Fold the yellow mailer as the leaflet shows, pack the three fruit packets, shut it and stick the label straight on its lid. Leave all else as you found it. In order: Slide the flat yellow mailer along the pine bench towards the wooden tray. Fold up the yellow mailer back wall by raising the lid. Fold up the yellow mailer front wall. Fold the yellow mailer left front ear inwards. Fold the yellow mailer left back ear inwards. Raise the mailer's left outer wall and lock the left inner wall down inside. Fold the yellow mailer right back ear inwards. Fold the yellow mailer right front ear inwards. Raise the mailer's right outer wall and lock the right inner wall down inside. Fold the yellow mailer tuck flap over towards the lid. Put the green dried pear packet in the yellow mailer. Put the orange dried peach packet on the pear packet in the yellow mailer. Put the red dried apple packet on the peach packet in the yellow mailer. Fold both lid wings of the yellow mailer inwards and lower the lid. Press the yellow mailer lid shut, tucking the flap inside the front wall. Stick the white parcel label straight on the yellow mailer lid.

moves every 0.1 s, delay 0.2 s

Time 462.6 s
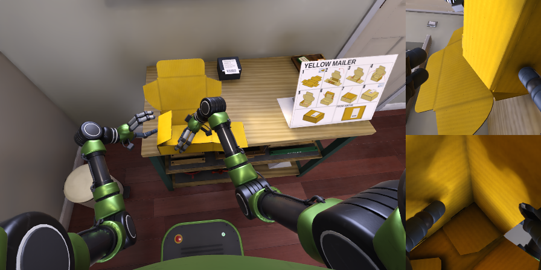C560 R472681344441563449508441419065t500461646i512543647m488543647e537651279 L444663358589505546494600499095t500557646i512445647m488445647e432656255 E495559

Rt500473498 L502501499504501501500
Rt500472498 L503502497508503504500
Rt500471497 L504503495513505508500
Rt500470497m500501500 L505504493518507511500
Rt500470497 L506504491521508513500
Rt500469496 L505505491522508514500
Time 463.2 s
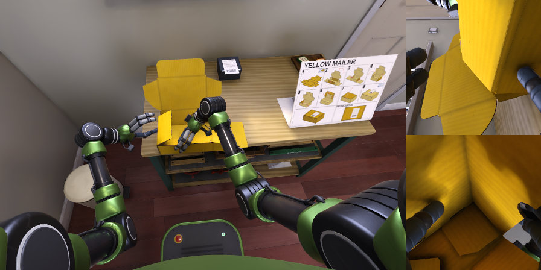C560 R472681343441562449508441419066t500460646i512543647m488543647e537651279 L445664356590507543487598512093t500555646i512445647m488445647e433656253 E495559

R500511497t500469496 L505505491523508515500t500501500
Rt500468496m500499500 L505505491523509515500
L505505492523509515500
Rt500468496 L504505495522510515500t500501500
L503506499520512515500
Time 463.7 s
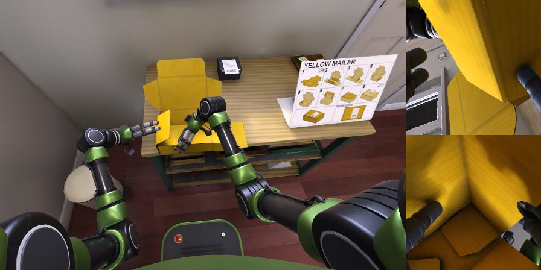C560 R471681343441562449508442419068t500458645i512543647m488543647e537651279 L447666352593513535471585544094t500556646i512445647m488445647e435657248 E495559

Rt500468495 L502506504516514516500
Rt500468495 L501507510513517517500
L500506515508518518500
L499506519504518519500
L498505522500515519500
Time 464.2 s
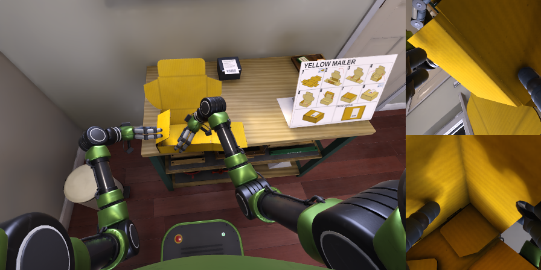C560 R471681344441563449508442419070t500456645i512543647m488543647e537651279 L448669354593531518466564569095t500557646i512445647m488445647e434657252 E495559

L498504525496511518500
L498502527493507515500
L497502529491504513500
L497502530491502510500
L497502531492501508500i500503500
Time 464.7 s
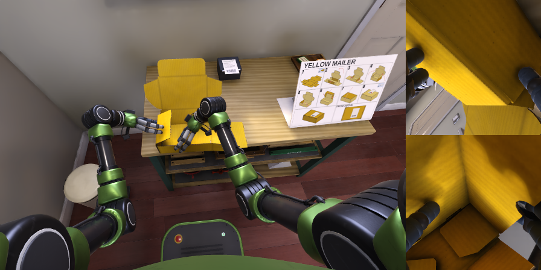C560 R471681344441563449508442419070t500456645i512543647m488543647e537651279 L447670362587550504463560571096t500557646i512443646m488445647e430652268 E495559

Rt500470496 L498502531493500504500
L498502530494500501500
Rt500471496 L500503527496502497500
L501503522499504492500i500503501
L504503516502507487500
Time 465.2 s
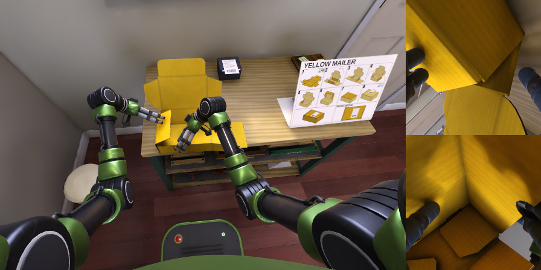C560 R471681343441563449508442419070t500456645i512543647m488543647e537651279 L446671374584554497461565565096t500557646i512444646m488445647e428646283 E495559

L507503510504509482500
L509502505505510479500
L509502501506510478500i500503500
L508501496506508481500
L507500491506505486500
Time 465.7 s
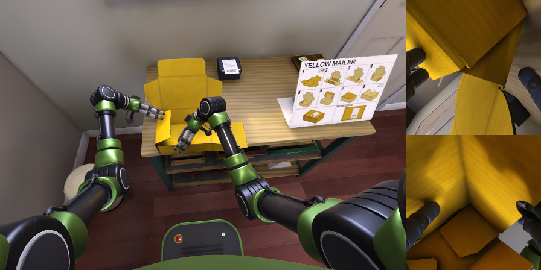C560 R471681343441563449508442419070t500456645i512543647m488543647e537651279 L449671378594533487485569571095t500557646i512445647m488445647e424640290 E495559

L506499486505503492500i500501500
Rt500471496 L506499482505501496500
L505498481504499499500i500499500
L505498480503497501500t500499500
L505497481503495503500
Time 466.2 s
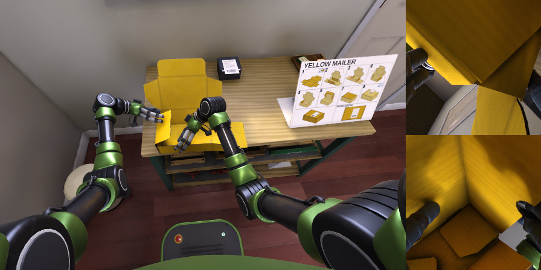C560 R471681343441563449508442419070t500456645i512543647m488543647e537651279 L451671372596522485497564577095t500558646i512446647m488445647e425643286 E495559

L505497482502493504500i500499500
L504497485501493504500t500498500
Rt500472496 L503498488501494503500
L502499492
Lt500497500
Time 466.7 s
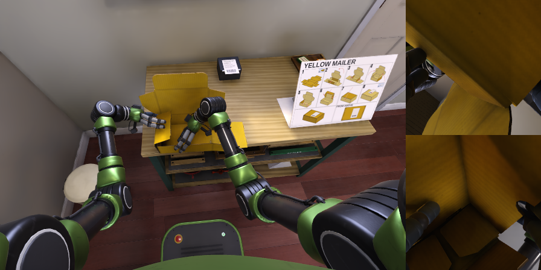C560 R471681343441563449508442419070t500456645i512543647m488543647e537651279 L453670366596527494488562578096t500558645i512445647m488445647e428650274 E495559

L501500498
Lt500494501
Li500499500
Rt500472497 L500500499t500493501
Lt500492501
L501500499499497501500
L502501500498494502500t500491502
L504501501498489504500t500490502
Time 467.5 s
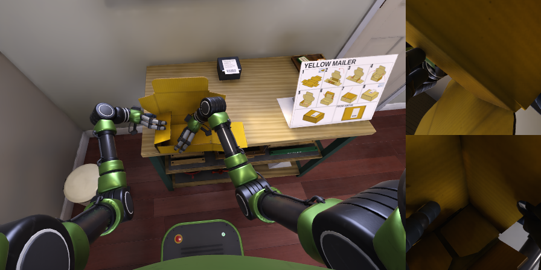C560 R471681343441563449508442419070t500456645i512543647m488543647e537651279 L453669365596528495486561578098t500560645i512444647m488445647e429651272 E495559

Rm500498500 L506502502498486505500
Rm500498499 L507504502499483508500t500491501i500501501
L508506502501483510500i500502501
L507508500504485513500
L506510499507489515500
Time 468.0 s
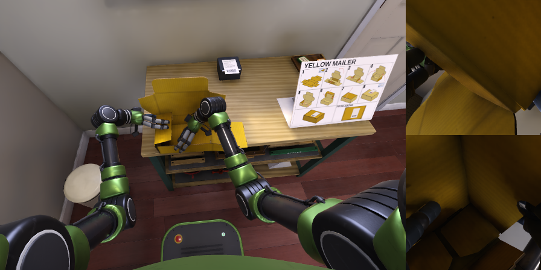C560 R471681343441563449508442419069t500457645i512543647m488543646e537651279 L455670366593534511470560574094t500555646i512443647m488445647e432654265 E495559

Rm500499500 L504512497508493518500i500502500
R501512497496500498500 L504513497507497520500t500497501
L502514496506501521500
L501514496505504521500t500499500
Rm500499501 L500514496504507520500t500499500
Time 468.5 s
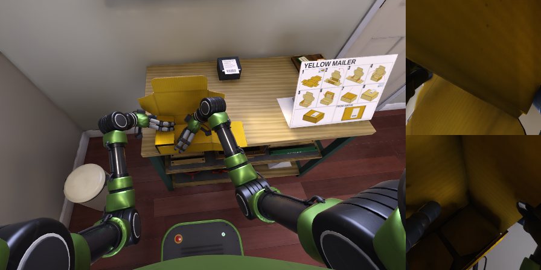C560 R471681343441562449509442419069t500457645i512543647m488543646e537651279 L457674367582552525450543575091t500553646i512445647m488445647e436656257 E495559

L499512496503508519500t500499500
L499510497502507516500t500499500
Rt500471496 L499508498501505512500t500499500
L500506498501503507500t500499500
Lt500500499
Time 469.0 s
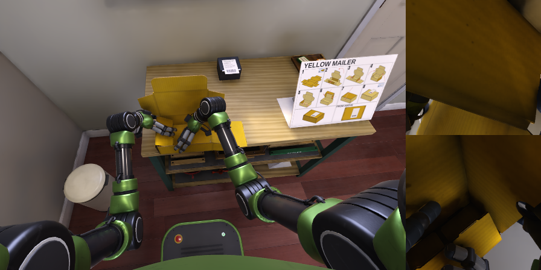C560 R471681343441562449509442419069t500457645i512543647m488543647e537651279 L456678366568570521448525582093t500555646i512445647m488445647e438656257 E495559

L500503499i500500499
hold
Lt500499501
hold
L499502500t500499501i500499500
L498502500499500500500
L496502500498499501500
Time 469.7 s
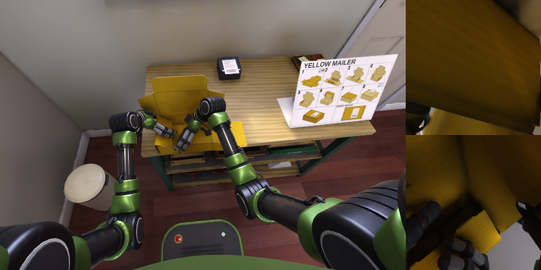C560 R471681343441562449509442419069t500457645i512543647m488543647e537651279 L456679365565573521449522583095t500557645i512445646m488445647e438656256 E495559

L494501500497499502500
Rm500500499 L492501501497498504500i500500501
L491501501498497506500
L491501500498496507500
L492502499497495509500i500503500
L492502498497495509500i500505500
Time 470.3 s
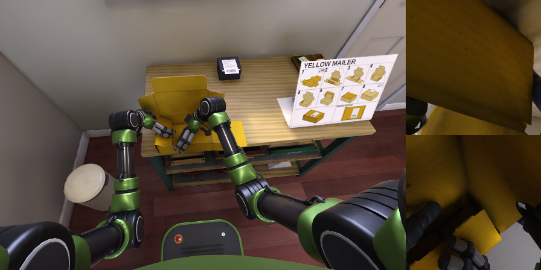C560 R471681343441562449509442419069t500457645i512543647m488543646e537651279 L454680365561576520446522581096t500556646i512441646m488445647e438656257 E495559

Rt500471496m500500501 L493502497496495510500t500500501
L493502496496495509500t500501500i500506501
L493501494496495509500t500499500i500504501
L495501492497497507500t500494500i500504501m500503500
L498500489497500506500t500490500i500507501m500507500
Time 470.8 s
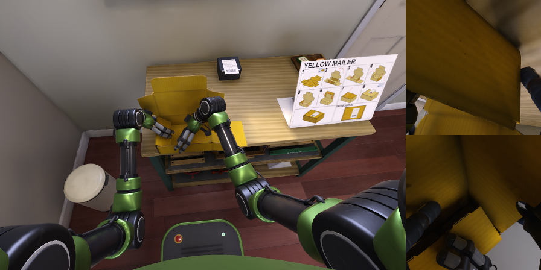C560 R471681343441562449509442419070t500457645i512543647m488543647e537651279 L451680364550584521437519575097t500557646i512442646m488445647e439656257 E495559

L500501488498502504500t500501500i500501500m500499500
L501501489498503503500
Rt500470496 L501501492
L501501495499502501500
hold
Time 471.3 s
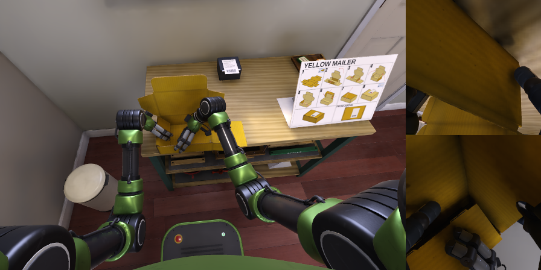C560 R471681343441562449509442419070t500457645i512543647m488543647e537651279 L451680360544588518436517575093t500555646i512445647m488445647e439656255 E495559

hold
hold
L500501497500499500500i500499500m500501500
L500501494499497500500t500496500m500504500
L501501493499495500500
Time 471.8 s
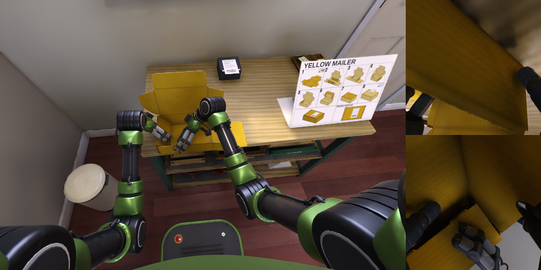C560 R471681343441562449509442419070t500456645i512543647m488543647e537651279 L451680359544588517436517575094t500556646i512444647m488445647e440656255 E495559

L501501494499494500500m500504500
L501502496499494500500t500496500m500504500
L501502497499494500500m500504500
L501502498499493501500t500496500m500504500
L501501498499492501500t500496500m500504500
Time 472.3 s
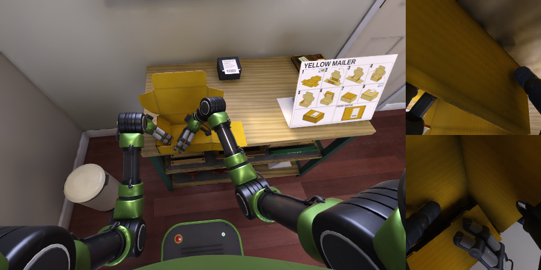C560 R471681343441562449509442419070t500456645i512543647m488543647e537651279 L451680357543588519431518570087t500551646i512443647m488450647e440657253 E495559

L501501498499492501500t500496500m500504500
L501501498499491500500t500496500m500505500
L501502498498491500500t500496500m500505500
L501502498498490500500t500496500m500505500
L501502498498490500500t500496500m500505500
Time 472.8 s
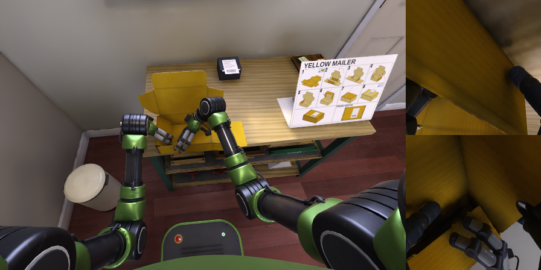C560 R471681343441562449509442419070t500456645i512543647m488543647e537651279 L452681356540589522424519562079t500545646i512443647m488456647e440657251 E495559

L500501498499490500500t500496500m500505500
L500501498499490500500t500495500m500505500
L500501498498489501500t500495500m500505500
L501502498498489501500t500495500m500505500
L501502498498488501500t500495500m500501500
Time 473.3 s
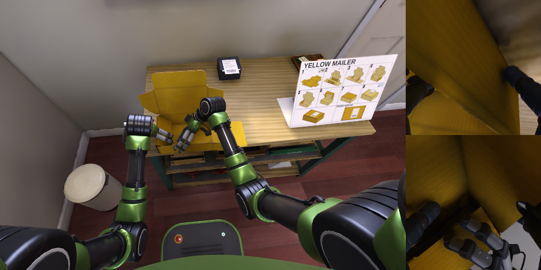C560 R471681343441562449509442419070t500456645i512543647m488543647e537651279 L452681355537589526416520550069t500539646i512443647m488463647e441657251 E495559

L500502498498488500500t500494499i500505501m500505499
L500502497498488500500t500481495i500517501m500515497
L500502498498487500500t500470489i500527499m500526493
L500502497498487500500t500469487i500526498m500526492
L501501497498487500500t500469488i500525495m500524493
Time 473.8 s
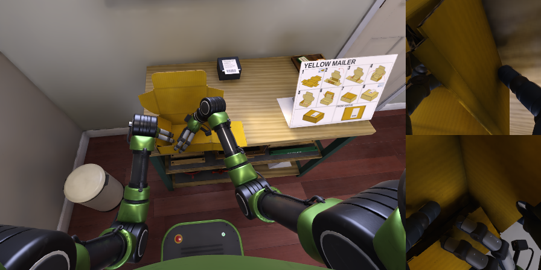C560 R471681343441562449509442419070t500456645i512543647m488543647e537651279 L451682354531590529409521535050t500529644i512453648m488471646e441657251 E495559

L502501497498487500500t500469488i500519495m500521494
Rm500499499 L502500496497487500500t500470488i500513496m500520494
L503501496497486500500t500471487i500509497m500520493
Rm500498499 L502500496497486500500t500473488i500507498m500520493
Rm500497500 L502500496498486500500i500507498m500522491
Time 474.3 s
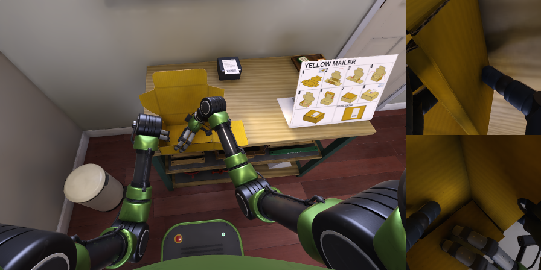C560 R472681344441563449508442419071t500456645i512543647m488544647e537651279 L450682352525591532404521517011t500512641i512481643m488488643e442657252 E495559

L501499497498490499500t500477489i500507498m500524490
Rt500484499i500499500m500497500 L502500498499494499500t500478489i500507498m500526488
Rt500501500i500497499m500495500 L501500500t500477488i500507498m500527487
Rt500508500i500494499m500493500 Lt500476487i500508497m500528486
Rt500510500i500493499m500491500
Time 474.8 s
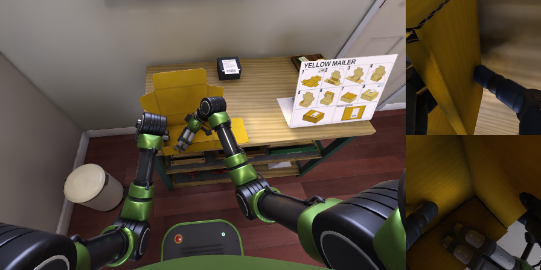C560 R472681344441563450508443418072t500455645i512542647m488546646e537651279 L450682351520592533402521502003t500507642i512484643m488489645e443657253 E495559

Rt500503500i500497500m500492500 Lt500477487m500529485
Rt500499501i500497500m500492500 L502500500500500499500
Rt500495501i500499500 L502500499500500497500
Rm500494500 L502499498500499494500
Rt500494501i500501500m500495500 L502498496501499492500m500530484
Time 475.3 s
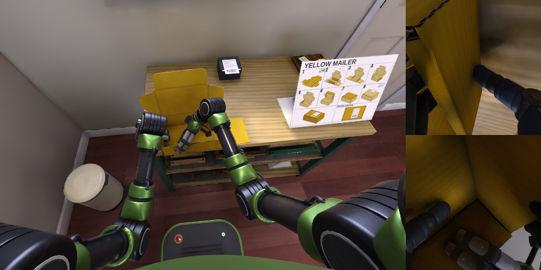C560 R472682343441562448508441420056t500467644i512537646m488544646e537651278 L450682351521592533402521502003t500506642i512484643m488488646e443657252 E495559

Rt500493501 L502497495501499490500
Rm500495500 L503496494501499488500
Rt500492502i500500501 L503495494501499488500
Rm500495500 L503494495501499490500
L503494496501499493500i500508497m500530482
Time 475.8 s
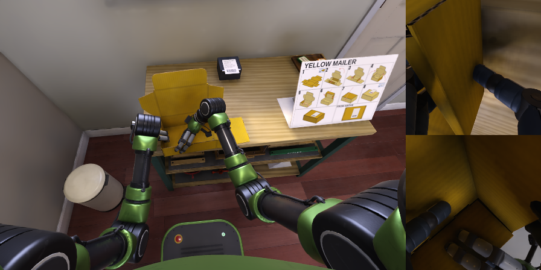C560 R472683342442562448508440420057t500469643i512539646m488546646e538651278 L451682349532588535406534500004t500507642i512484643m488489647e442657249 E495559

L503494497501500495500
Ri500499500 L503495498
hold
hold
Rt500490502 Lm500531481
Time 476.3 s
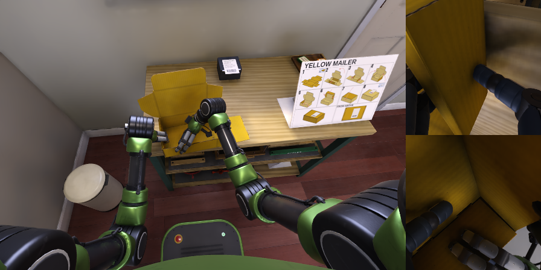C560 R472683342442562448508440420057t500470644i512540647m488547646e538651278 L451682348536586535408539500004t500507643i512484643m488489647e441657248 E495559

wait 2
L503497499500500500500
L503498499500499502500
L504500500500498504500
L505502500500498506500t500477487i500508497m500532480
L505503500499498507500
L505506500499498508500
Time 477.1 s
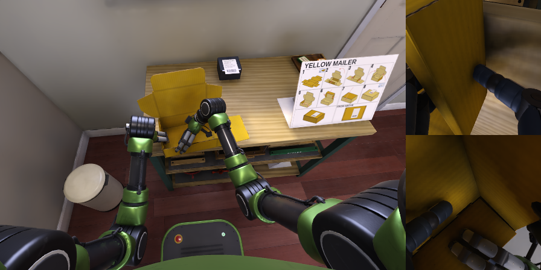C560 R472683342442562448508440420057t500469644i512540647m488547646e538651278 L451682348533588535407536498004t500507642i512484643m488489647e441657248 E495559

L505508500498497508500
L505510500498497508500
L505511500498497506500
L504512500498498505500t500475484i500510496m500526487
hold
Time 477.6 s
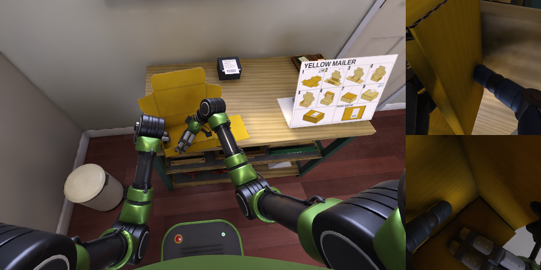C560 R472683343442562448508440420057t500469644i512539647m488546646e537651279 L451683349521591536403525494003t500507642i512485643m488489646e443657251 E495559

hold
L503510499
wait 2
L503509499t500482491i500507498m500524489
L503508499t500488495i500502500m500519492
L503507499t500493498i500498501m500515494
L503506499499501499500t500495499i500496501m500513495
Lt500497500i500495501m500511496
L502504499t500497500i500495501m500510496
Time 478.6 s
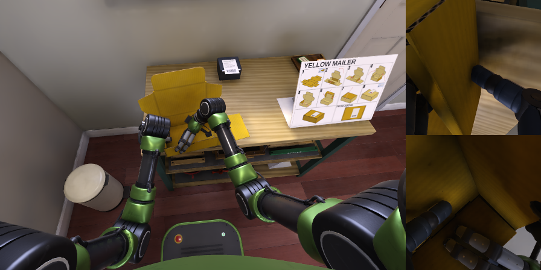C560 R472683343442562448508440420057t500469644i512539647m488546646e537651279 L452683349518592536403521493004t500505641i512482644m488487647e443657251 E495559

L502503499499501499500t500498500i500496501m500509497
Li500497501m500508498
L502503500m500507498
Li500498500
Lt500497500m500506498
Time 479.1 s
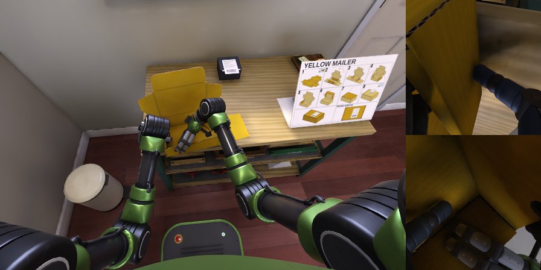C560 R472683343442562448508440420057t500469644i512539647m488546646e537651279 L452684349519592535403523493009t500508643i512475646m488487647e443657251 E495559

hold
R500501496t500489501i500502500m500496500 Lt500497499
R501495492t500482502i500509501m500503501 L501502500500501499500i500499500m500505498
R502488488t500475501i500516500m500510500 L501501500500501498500
R504480487t500475501i500516500m500513500 L501501499500501497500t500497499
R505476491498502500500t500477499i500511499 L501500499500502496500t500495498
R505475498495505501500t500482498 L500499499501502495500i500501500m500507498
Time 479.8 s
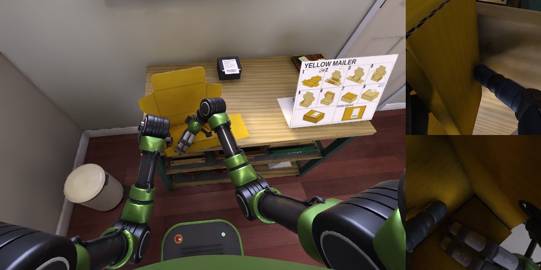C560 R472680340442562447507439421077t500456646i512550647m488551647e538652277 L452684349520592535403524494010t500508643i512474645m488487647e443657250 E495559

R503479504490511501500t500495500 L500499499501502495500t500495498i500502500m500508498
R500484509485517501500t500502501 L499498499501502495500t500498499i500499500m500506498
R498490511481522501500t500504501 L500498499501502495500t500501501i500497501m500504499
R496494513478526501500t500503500 L499498499501502495500
R496497513476528502500 L500498499501501495500
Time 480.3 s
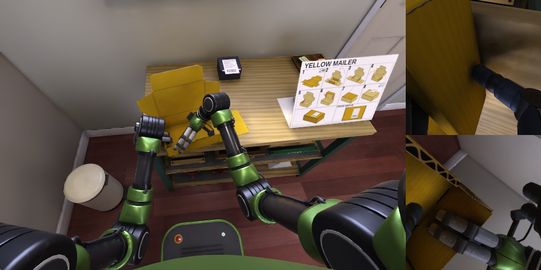C560 R473672340434555449498431428102t500439646i512558647m488558647e538651278 L452684348527590535405530496010t500507643i512474645m488486648e442657249 E495559

R495498513476528502500 L499498499501501496500
R495499513475528502500 L500498499501501497500
R495500513475527502500
R494500513475528502500
R494500514475528502500 L500499499500500499500
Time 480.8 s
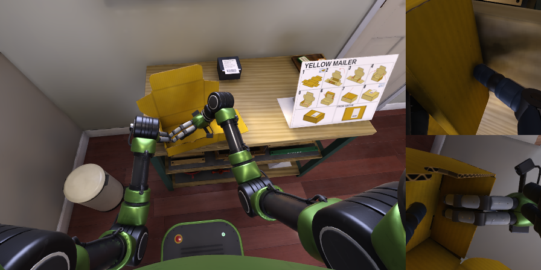C560 R470670347414537464477410463100t500441645i512558647m488558647e540651280 L452683348533588535406535499013t500509644i512472646m488486648e441657248 E495559

R493500514475528502500
R493500514475527502500
R492501513476526502500
R491502512478524501500
R488504508483519501500
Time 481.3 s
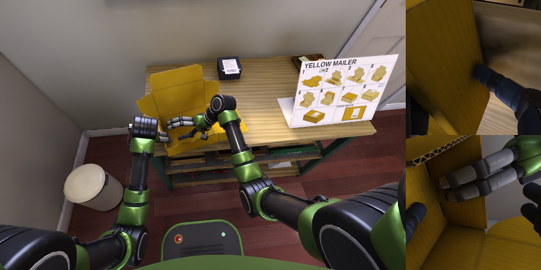C560 R468670353405526486473404502100t500441645i512558647m488558647e540651279 L452683348533587535407536499013t500509644i512472646m488486648e441657248 E495559

R484506503488513501500
R482506499
R484505497
R489504498499501500500
hold
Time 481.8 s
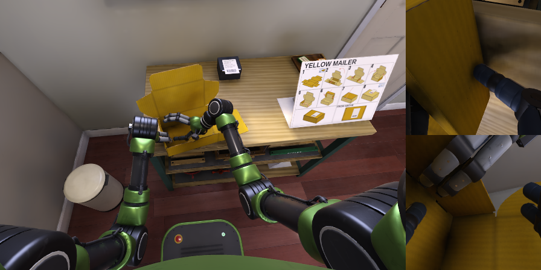C560 R462672355403523501478406527100t500441645i512558647m488558647e539652278 L452683348533587535407536498013t500509644i512472646m488486648e441657248 E495559

hold
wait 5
L499499499
hold
hold
hold
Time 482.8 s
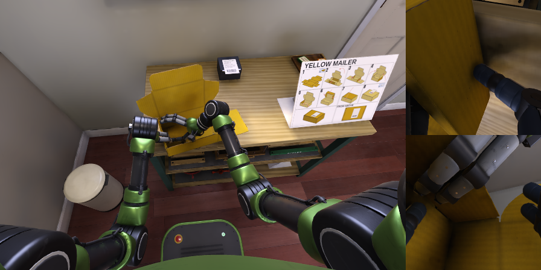C560 R460673355403523502478406527100t500441645i512558647m488558647e539651278 L452683348533587535407536498013t500509644i512472646m488486648e441657248 E495559

hold
R503498500501498500500
R506495501501496500500
R507487507504494500500
R504477512507492501500
R494462517512493502500
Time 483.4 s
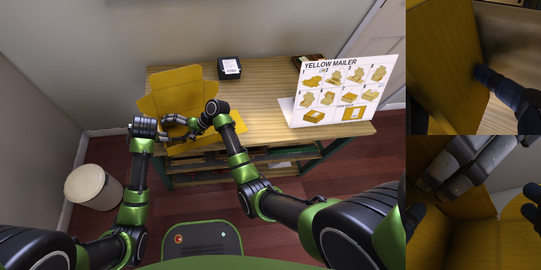C560 R461672356403523499477406525100t500441645i512558647m488558647e539651280 L452683348533587535407536498013t500509644i512472646m488486648e441657248 E495559

R482450518515494504500
R470447511516495505500
R462453503514495506500
R463470494510495505500
R470488491506496504500
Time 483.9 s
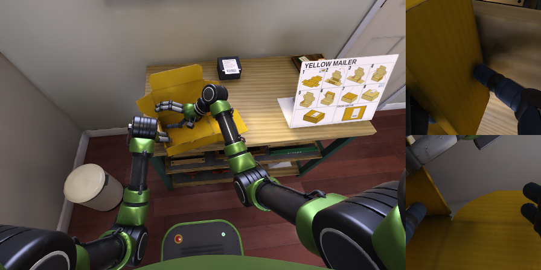C560 R454655361402520494480402506100t500441645i512558647m488558647e535647287 L452683348533587535407536498013t500509644i512472646m488486648e441657248 E495559

R482503492
R491510495
R498513497
R500512499
R501509499501500500500
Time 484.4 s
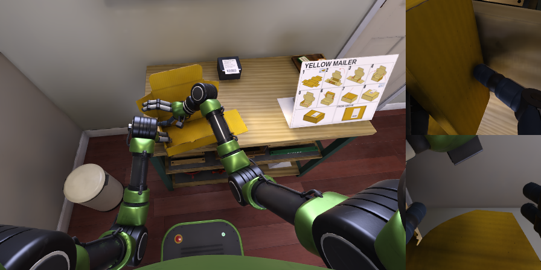C560 R446654359402517492483401500100t500441645i512558647m488558647e532646287 L452683348533587535407536498013t500509644i512472646m488486648e441657248 E495559

R501508499
R500506499t500494499
Rt500491499
Rt500489499
Rt500487498
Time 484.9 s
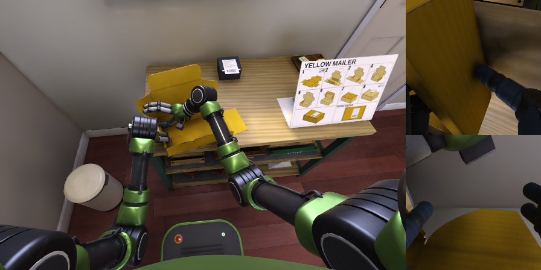C560 R446656360402517492483401499092t500448646i512558647m488558647e532647287 L452683348533587535407536498013t500510644i512472646m488487648e441657248 E495559

Rt500486498
Rt500485497
R500505499t500484497
R500508499t500483496
R500510499t500482496
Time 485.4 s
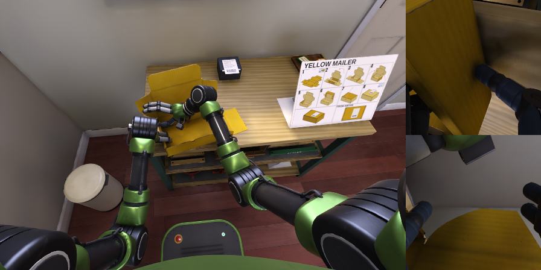C560 R446655360402517492483402499094t500447647i512558647m488558647e532647287 L452683349533587535407536499013t500510644i512472646m488487648e441657248 E495559

Rt500481495
Rt500480495
Rt500479495
Rt500478494
Rt500477494
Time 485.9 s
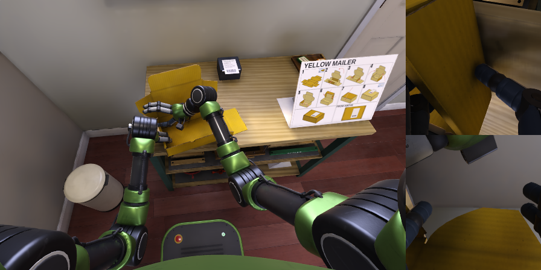C560 R446656360402517492483402499094t500447646i512558647m488558647e532647287 L452683349533587535407536499013t500510644i512472646m488487648e441657249 E495559

R500509499t500475493
Rt500475493
Rt500474493
R500508499t500473492 Lt500494498i500502500m500505499
R500506499t500473492 Lt500489496i500505499m500507498
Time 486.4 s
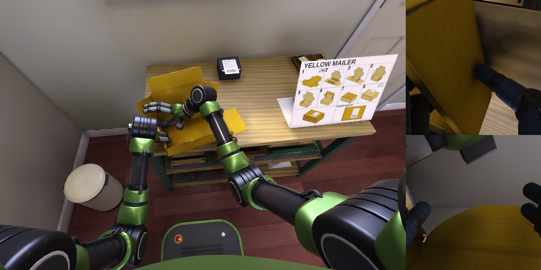C560 R446656360402517492483402499095t500446646i512558647m488558647e532647288 L452683349533587535407536499013t500510644i512472646m488487648e441657249 E495559

R500502499t500472491 Lt500486493i500508498m500510496
R500497499 Lt500486493i500508498m500512495
R501492499t500474492 Lt500488494i500505499
R502488498499501501500t500477492 L500499499t500492496i500501500m500512495
R504486497499502500500t500482493 L498499499500501500500t500491495i500502499m500514494
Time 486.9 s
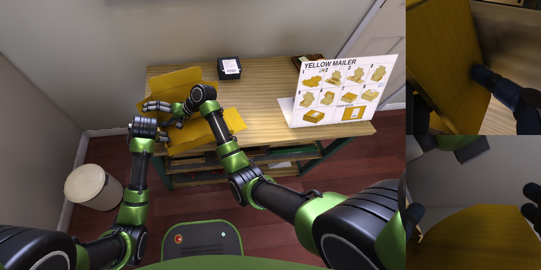C560 R445654360402517492483401499105t500435644i512558647m488558647e532646287 L452683349533587535407536499006t500505643i512478645m488486648e441657248 E495559

R507487496500504500500t500488495 L494499498t500491495i500504499m500517493
R510489495500505500500t500495498 L491499497500502500500t500490494i500505498m500519492
R512493494500507500500t500501501 L488499496500502500500t500488493i500506498m500520491
R513495493500508500500t500509504 L487499496500503500500t500487493i500506498m500521491
R513496493500508500500t500517505 L486499496500503501500t500491495i500504499m500517493
